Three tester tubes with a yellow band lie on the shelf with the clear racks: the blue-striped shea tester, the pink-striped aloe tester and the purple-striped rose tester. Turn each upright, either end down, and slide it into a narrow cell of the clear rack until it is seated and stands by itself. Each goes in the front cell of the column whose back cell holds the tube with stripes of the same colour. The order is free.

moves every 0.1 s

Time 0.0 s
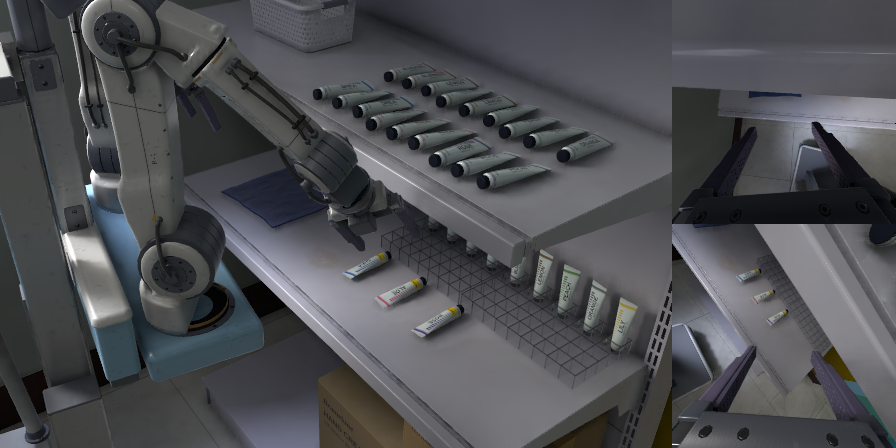C532 R520659494538580547592464487080e437563468 L428667623526591531570505428080e403563546

hold
L499497497501505500500
L498492493502512501500
L497486489504520502500
L496482486505526502500
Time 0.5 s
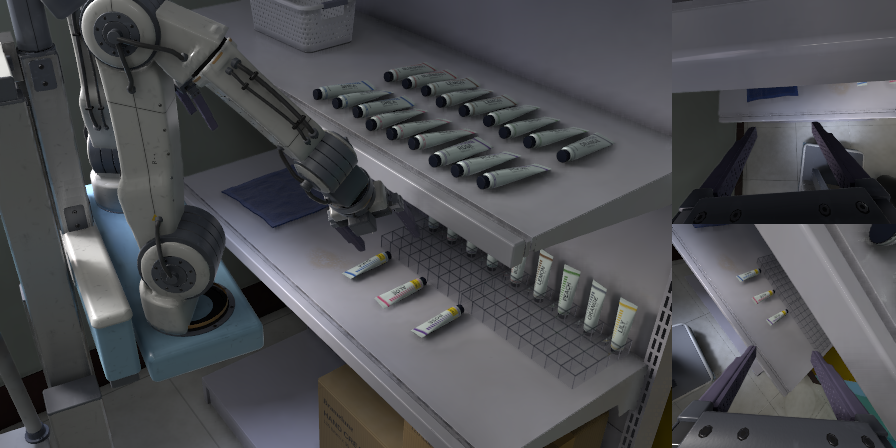C532 R520659494538580547592464487080e437563468 L427664621529591530559507420080e403563544

L495480485506528502500
L495481485505527502500
L496486488504521502500
L498492493503513501500
hold
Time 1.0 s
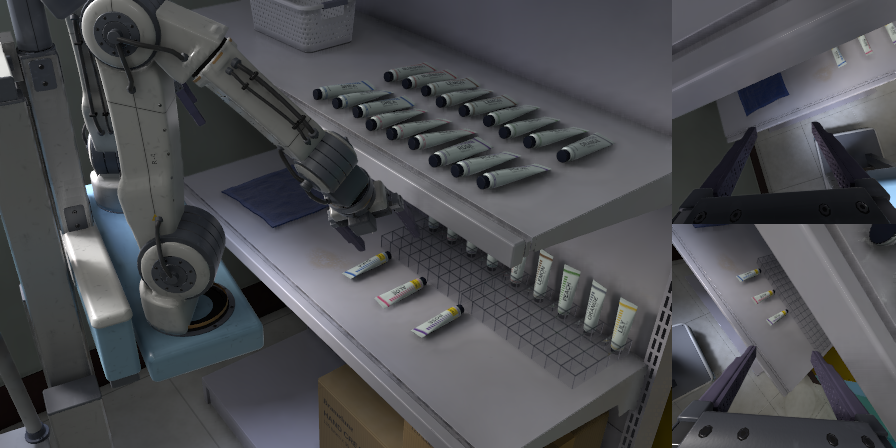C532 R520659494538580547592464487080e437563468 L426658616536590526532514406080e404564536

hold
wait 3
R500502500 L500502500
R500506500e500506500 L500505500e500506501
R500511500e500511500 L500510500e500511500
R500516500e499517500 L500515500e500517500
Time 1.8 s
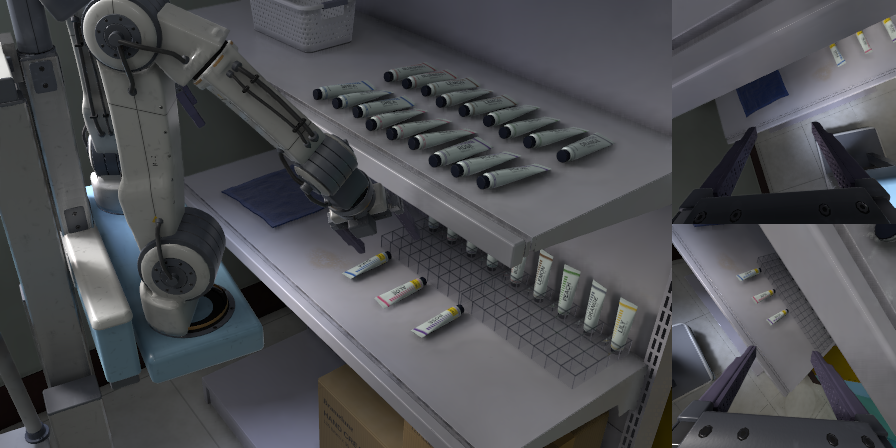C532 R520661494538580547592464487080e438564468 L426659616536590525531514406080e404565536

R500520500e499522500 L500520500e500521500
R500524500e500525500 L500525500e500524501
R500529500e502526500 L500530500e500526503
R500532500e504527500 L500532500e500526504
R500532500e504527500 L500531500e500527503
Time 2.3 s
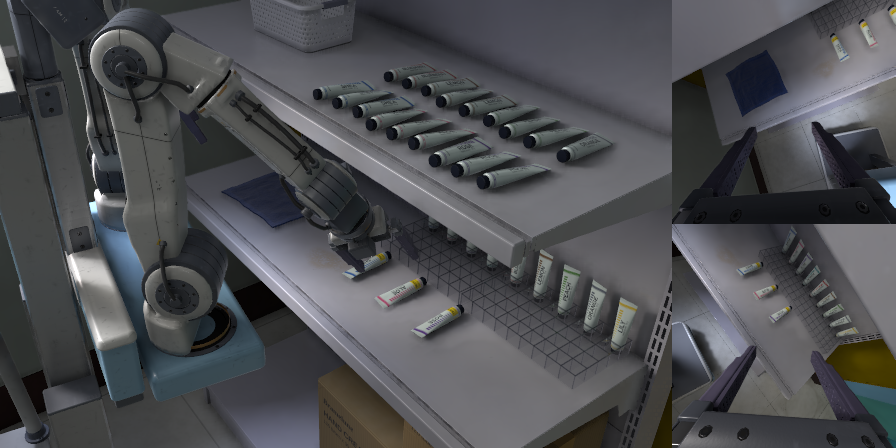C532 R520671494538580547592464487080e438574468 L426670616536590526531514406080e404575537

R500530500e502527500 L500529500e500527501
R500527499e500527500 L500527500e500527500
R500527500e500527500 L500527500e500527501
R500527500e500527500 L500527500e500527501
R500526500e499527500 L500527500e500527500
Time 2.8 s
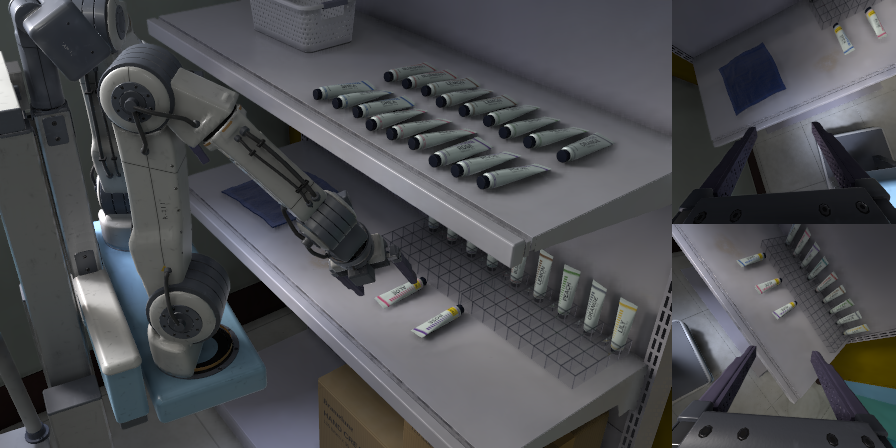C532 R520683494538580547592464487080e439585468 L426681616536590526531514406080e404586537

R500527500e500527500 L500527500e500527500
R500526500e499527500 L500527500e500527500
R500526500e499527500 L500526500e500527500
R500526500e499527500 L500526500e500527499
R500527500e500527500 L500527500e500527500
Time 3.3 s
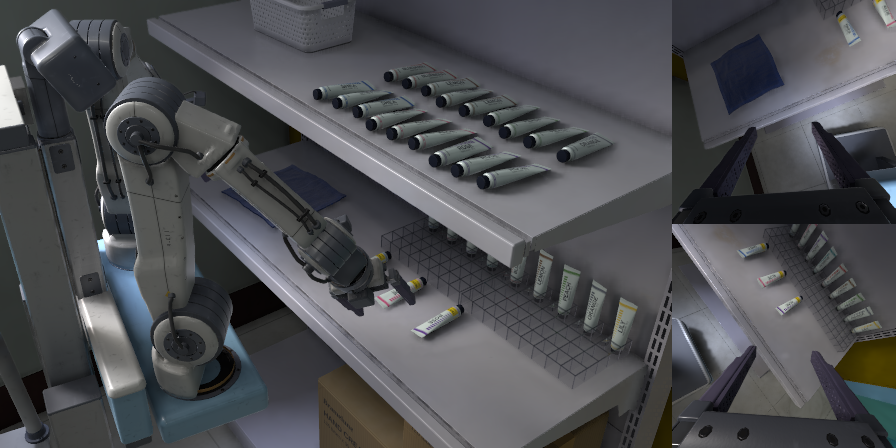C532 R520693494538580547592464487080e439596468 L426692616536590526531514406080e404597537

R500527500e500527500 L500527500e500527500
R500527500e500527500 L500527500e500527500
R500526500e499527500 L500526500e500527499
R500528500e500527500 L500527500e500527500
R500527500e500527500 L500527500e500527500
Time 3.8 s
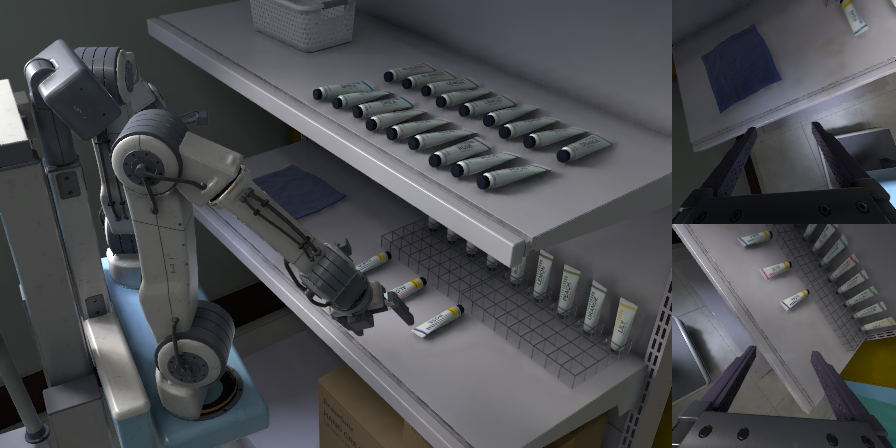C532 R520704494538580547592464487080e439607468 L426703616536590526531514406080e404608537

R500527500e500527500 L500526500e500527500
R500527500e500527500 L500527499e500527500
R500526500e499527500 L500526500e500527500
R500527500e500527500 L500527500e500527500
R499527500e500527500 L500527500e500527501
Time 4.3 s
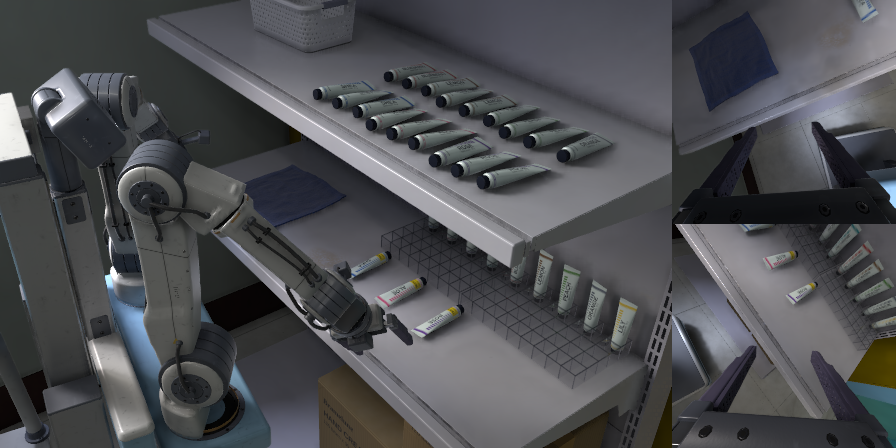C532 R520716494538580547592464487080e439618468 L426714616536590526531514406080e404619537

R500526500e499527500 L500526500e500527500
R500527499e500527500 L500527500e500527500
R500527500e500527500 L499527500e500527500
R500526500e499527500 L499526500e500527500
R500527500e500527500 L500527500e500527500
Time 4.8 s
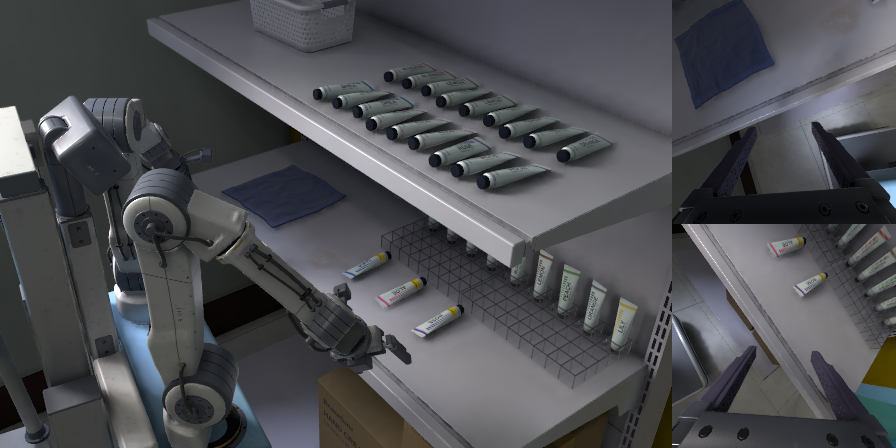C532 R520727494538580547592464487080e439629468 L426726616536590526531514406080e404630537

R500526500e499527500 L500526500e500527500
R500527500e499527500 L500526500e500527500
R500526500e499527500 L500526500e500527499
R500524500e497528500 L500523500e500528498
R500520500e494527500 L500520500e500527496
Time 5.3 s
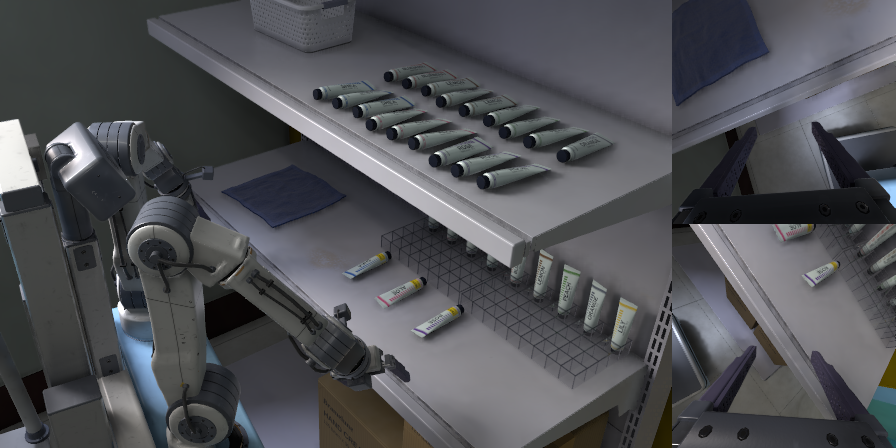C532 R520737494538580547592464487080e438640468 L426736616536590526531514406080e404641537

R500515500e495521500 L500515500e500521497
R500509500e497513500 L500510500e500513498
hold
R500502500
hold
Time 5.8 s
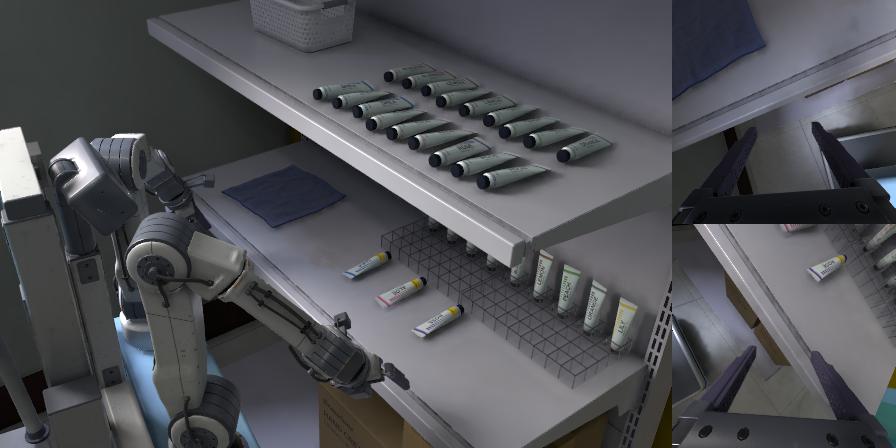C532 R520741494538580547592464487080e437646468 L426740616536590526531514406080e404647536

hold
L509496501503508502500
L519492502507516504495
L532487502512527506500
L540485502515533507497
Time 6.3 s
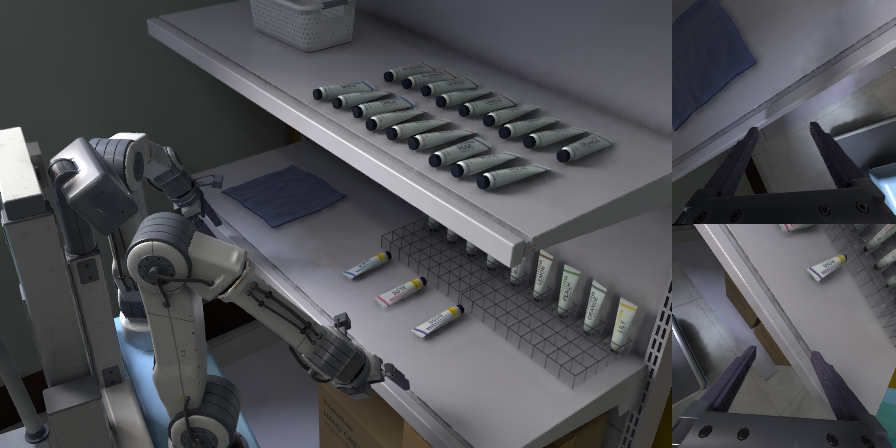C532 R520741494538580547592464487080e437645468 L432737617537589526512523403072e403647535

L534487502513529506500
L522492501
hold
L503499500501502500500
hold
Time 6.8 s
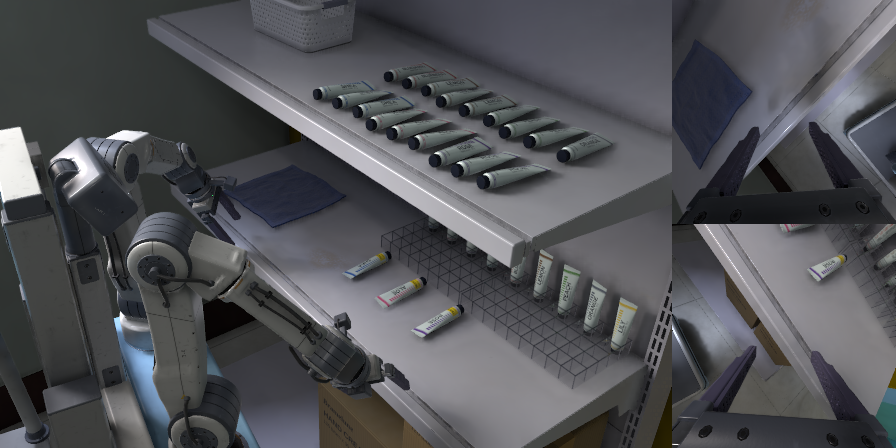C532 R520741494538580547592464487080e437645468 L440735617538588527491532406072e400647535

hold
L508499503502503501500
L518498506504507502497
L529498507508515504500
L535497504511523505500
L539497500515530507500
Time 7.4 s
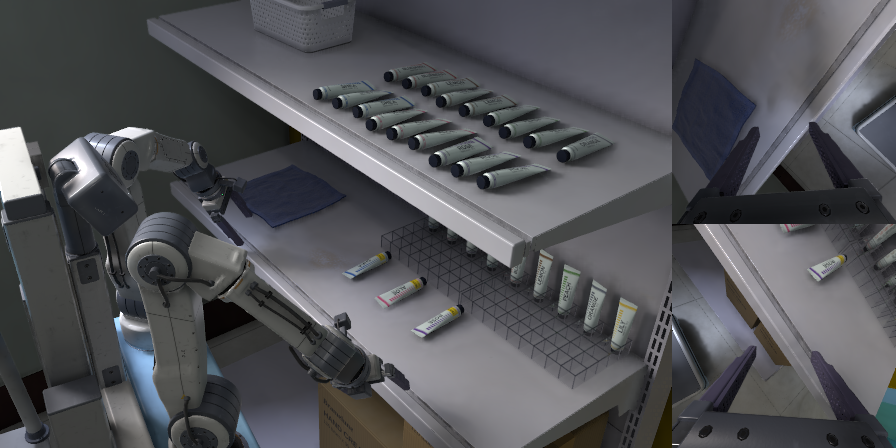C532 R520741494538580547592464487080e437645468 L447734619539588528477538410072e399646539

L541497496518535509500
L542497492520538510495
L544497489520539510493
L545497487521539510500
L547497484521539510497
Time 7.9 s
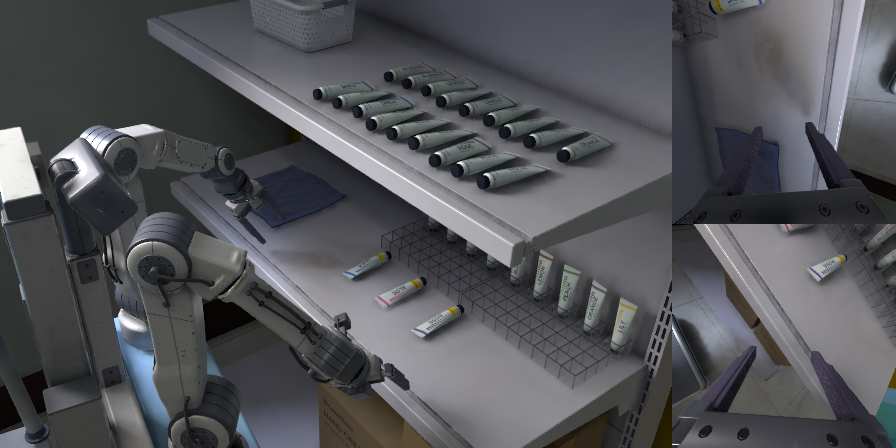C532 R520741494538580547592464487080e437645468 L464733616542586530432551447062e399646544

L548498482521539511500
L548498480521538511497
L549498479522538511500
L548498478522538511500
L548499478522538512500
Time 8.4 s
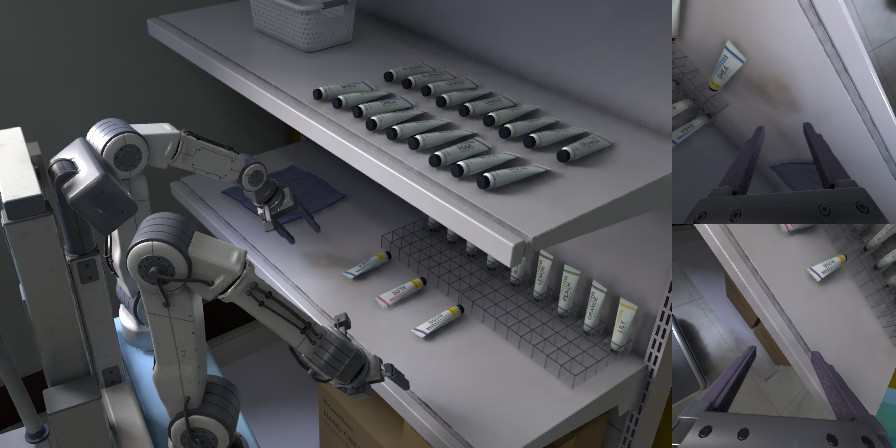C532 R520741494538580547592464487080e437645468 L484732608545583533411546507056e402645549

L547499478523537512495
L546499478523537512500
L545499478523537512500
L543500479522535512500
L540500481520531511497
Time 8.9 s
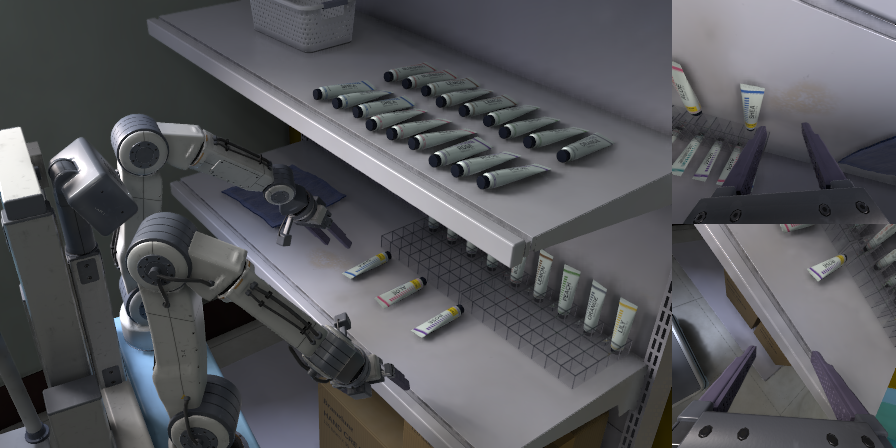C532 R520741494538580547592464487080e437645468 L502732599548580535424519562051e411646554

L536500483516524508500
L531500486512518506500
L525501489508511504500
L520501492505507502500
hold
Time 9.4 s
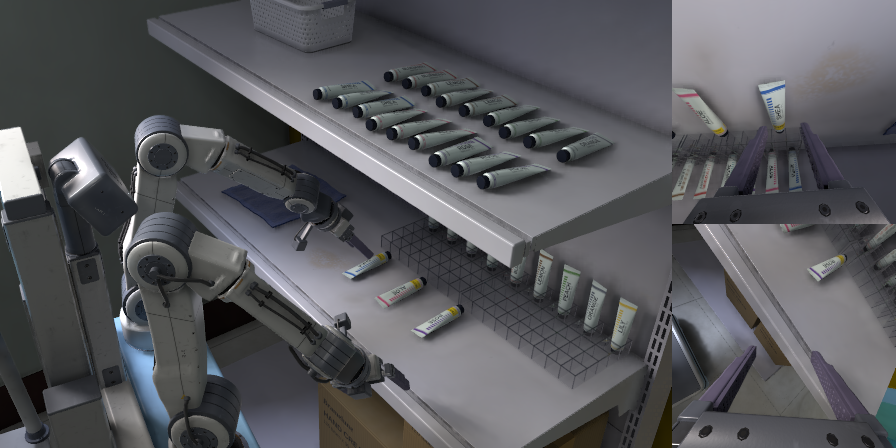C532 R520741494538580547592464487080e437645468 L515732593550579536441500581048e420647555

L506500498
hold
hold
hold
L505508502499500500496
L509515504499500500494
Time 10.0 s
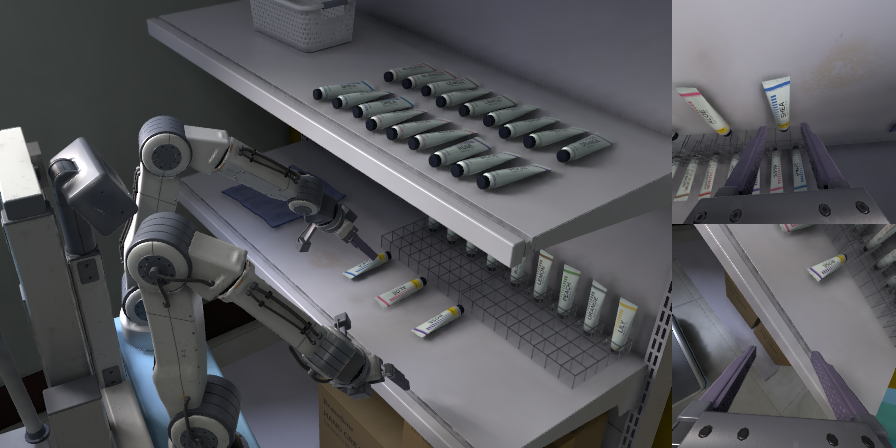C532 R520741494538580547592464487080e437645468 L516733593551578536442500582046e422647555

L511522505
L510523505
L507521503
L504517502
L501511501
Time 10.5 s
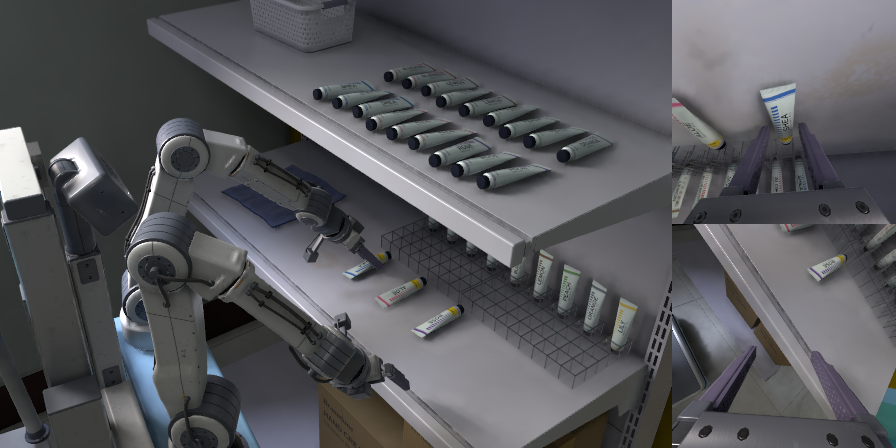C532 R520741494538580547592464487080e437645468 L520741595550579535442500582042e429649557

hold
L500502500
L500500500500500500484
hold
hold
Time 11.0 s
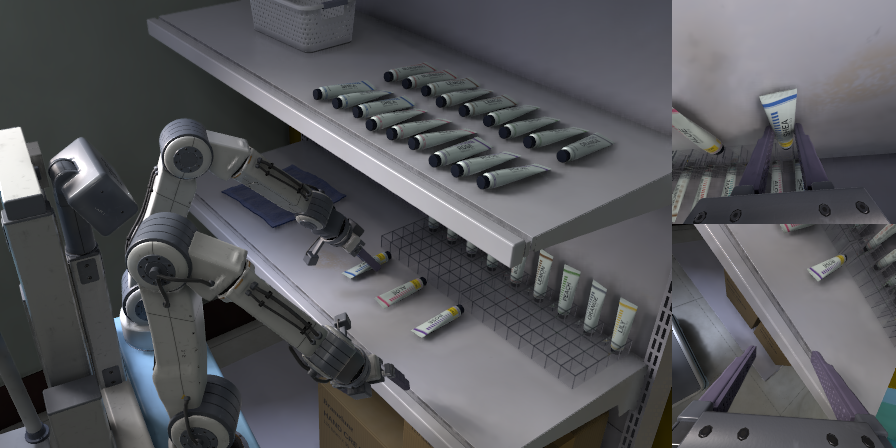C532 R520741494538580547592464487080e437645468 L520743595550579535442500582029e430650557

hold
hold
L500499500500500500496
hold
hold
L500500500
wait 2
L499490500501501501507
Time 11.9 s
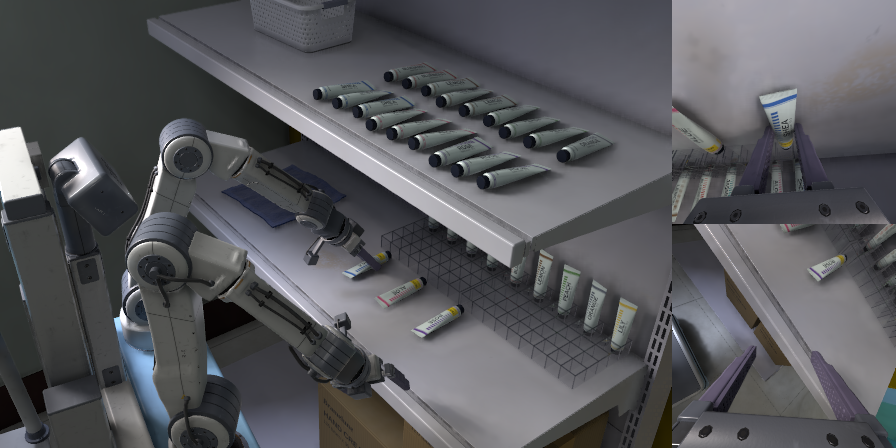C532 R520741494538580547592464487080e437645468 L520743595550579535442500582028e430650557

L499479500503503502500
L499470500508510504500
L499468501513518507500
L500470502520527511500
L501474503526533514500
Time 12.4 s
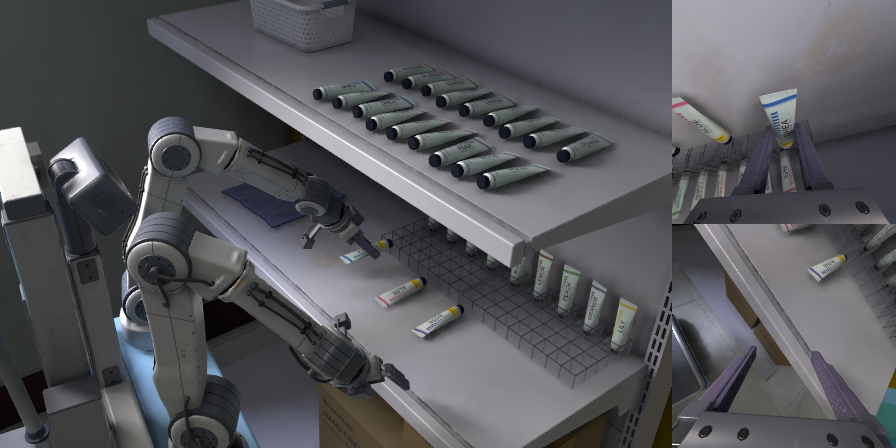C532 R520741494538580547592464487080e437645468 L520733595551578537457486589028e425648556

L502477505529537516500
L502481505531538517500
L503483506532538518500
L504484507532538518500
L504486507533537519500
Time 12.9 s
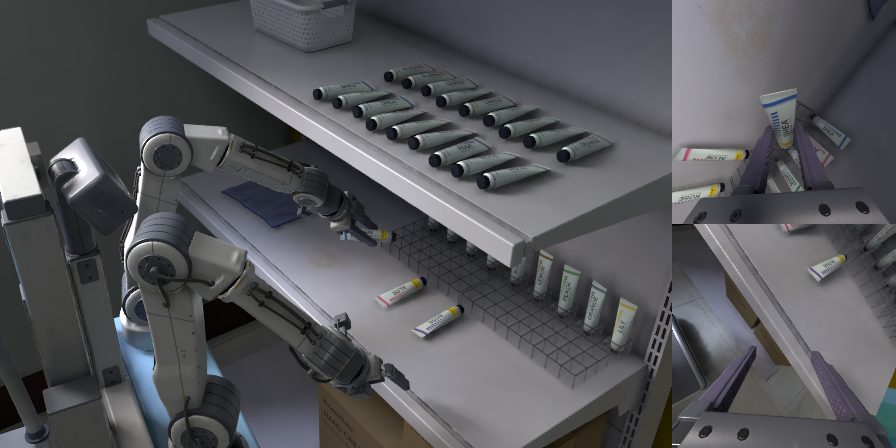C532 R520741494538580547592464487080e437645468 L521725597554573542513444582028e422647555

L504488508533536519500
L505490508533536520500
L506491509533535520500
L506492510533535521500
L506494510534534521500
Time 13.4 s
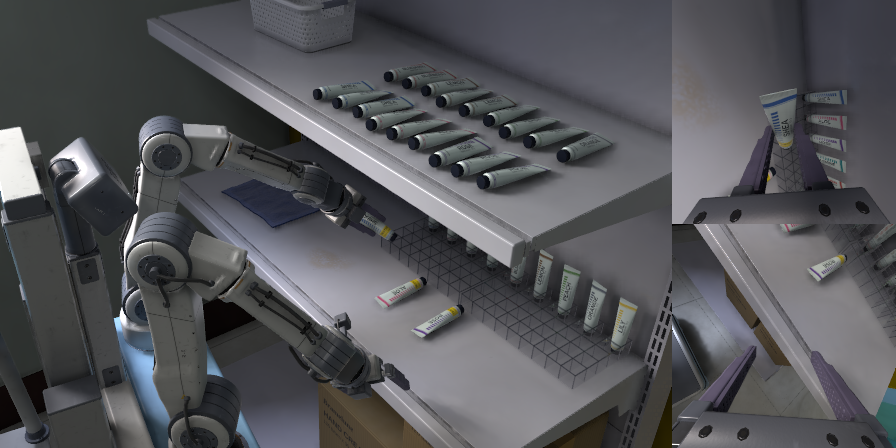C532 R520741494538580547592464487080e437645468 L523720601557568546562427531028e422647555

L507495510534534522500
L507497510535533522500
L508497511535532523500
L508498511535532523500
L509499512534531524500
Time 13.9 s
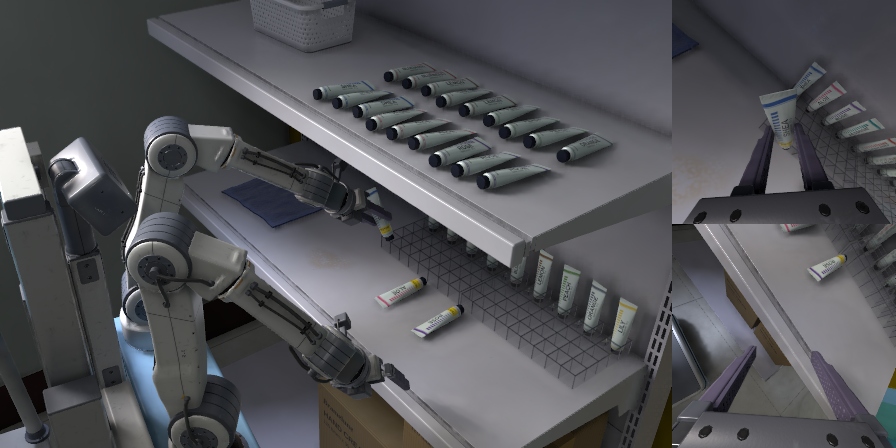C532 R520741494538580547592464487080e437645468 L526719605559562551581452465028e424648556

L509501512534529524500
L510502513530525521500
L512503514525521517500
L512504514516514512500
L512505513509508507500
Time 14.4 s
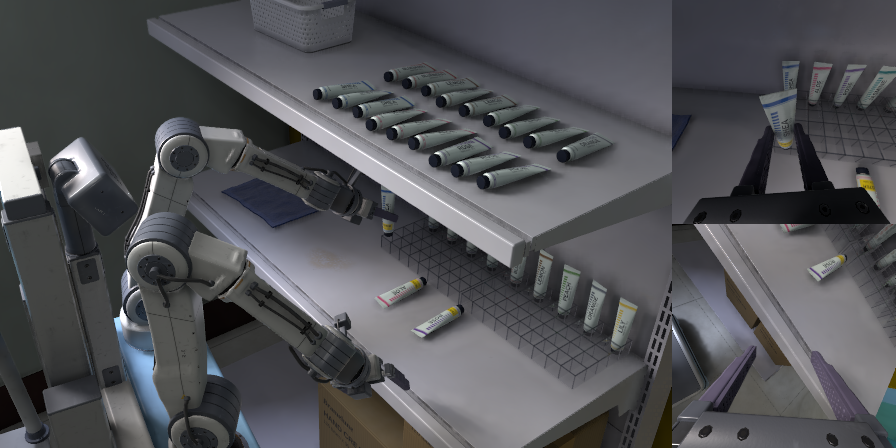C532 R520741494538580547592464487080e437645468 L530720610561558555569496428028e429649558

L508504509
hold
hold
hold
hold
L501506500
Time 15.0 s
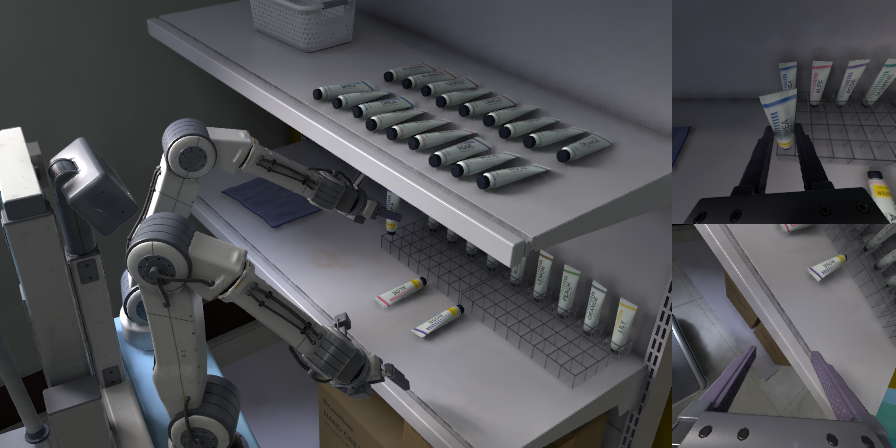C532 R520741494538580547592464487080e437645468 L532721612561558555567500426028e431650559

L501512501500500499500
L501517501
L500519501
L500519500
L500519499
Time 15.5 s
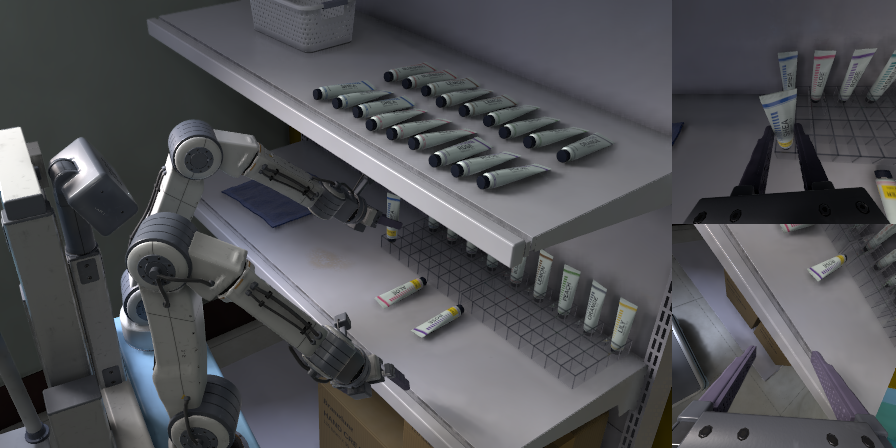C532 R520741494538580547592464487080e437645468 L533727613561557555567500426028e434652560

L500515499
L500512500
L500508500
hold
hold
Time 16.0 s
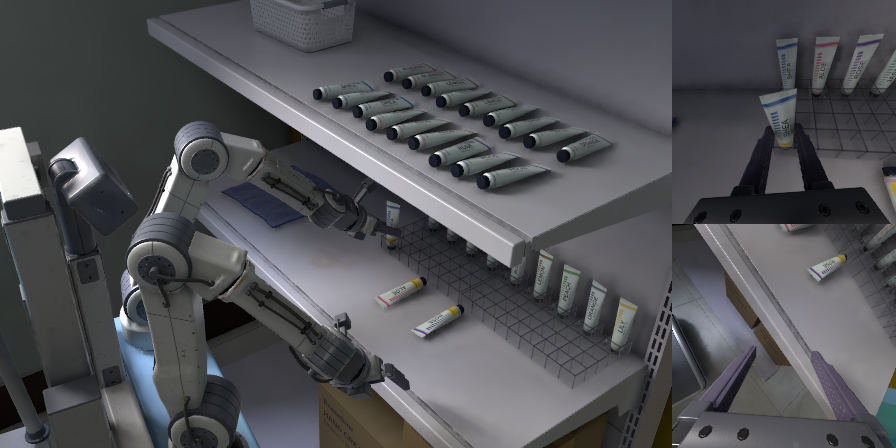C532 R520741494538580547592464487080e437645468 L533731613561557555567499426028e436653561

hold
hold
L500501500500500501520
hold
hold
hold
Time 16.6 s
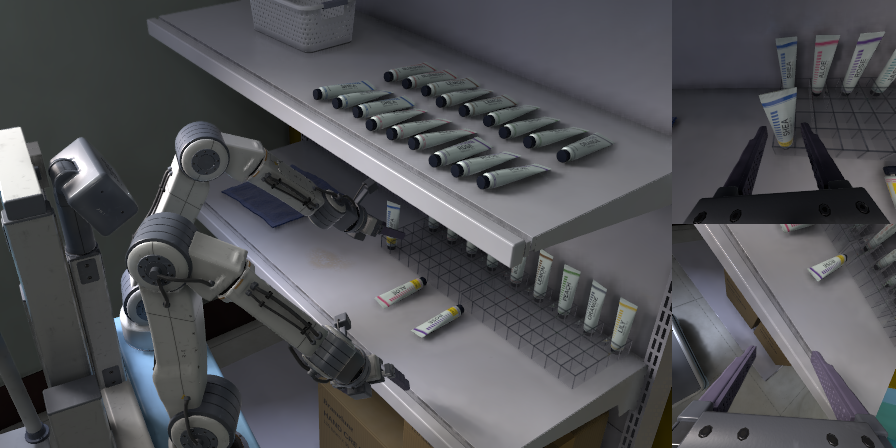C532 R520741494538580547592464487080e437645468 L533732613561557555567500426048e437653560

L496498497
L490496490
L484492479
L481489466499501501500
L482489454497502503500
